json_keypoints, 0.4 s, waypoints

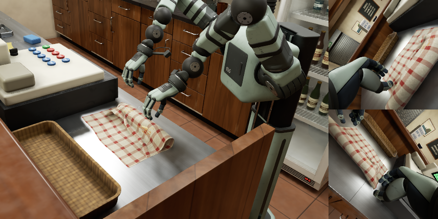R 485 -108 103, 0 1 -100, 91 41 0, 22, tips 13 22 104, 18 56 106, 3 57 105, -10 57 102. L 476 120 100, 22 7 -97, -95 -20 -23, 23, tips 12 -22 104, 18 -57 106, 4 -57 105, -11 -57 102. Base. Camera 721 949 632, -28 -81 -51, -96 29 7
{"right": {"points": [485.4, -109.4, 223.0, 465.8, -116.7, 103.0, 504.0, -99.5, 103.0], "thumb": [12.5, 22.1, 104.3], "index": [17.8, 56.4, 105.6], "middle": [3.4, 56.7, 105.1], "ring": [-10.3, 57.1, 101.7]}, "left": {"points": [450.6, 111.5, 216.4, 456.0, 116.0, 94.7, 496.8, 124.7, 104.3], "thumb": [12.4, -21.6, 104.2], "index": [17.9, -56.8, 105.6], "middle": [3.6, -57.2, 105.4], "ring": [-10.8, -57.3, 102.4]}, "base": [0.0, 0.0, 0.000]}

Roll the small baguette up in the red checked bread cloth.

{"right": {"points": [484.8, -109.1, 223.1, 465.3, -116.5, 103.0, 503.5, -99.2, 103.1], "thumb": [12.6, 21.6, 104.2], "index": [17.7, 56.7, 105.2], "middle": [3.2, 56.8, 105.0], "ring": [-10.3, 57.2, 101.6]}, "left": {"points": [444.3, 84.9, 212.8, 452.0, 88.9, 89.1, 510.2, 98.9, 108.7], "thumb": [12.4, -10.5, 104.2], "index": [17.9, -68.3, 105.6], "middle": [3.6, -68.3, 105.4], "ring": [-10.8, -68.9, 102.4]}, "base": [0.2, 0.1, 0.000]}
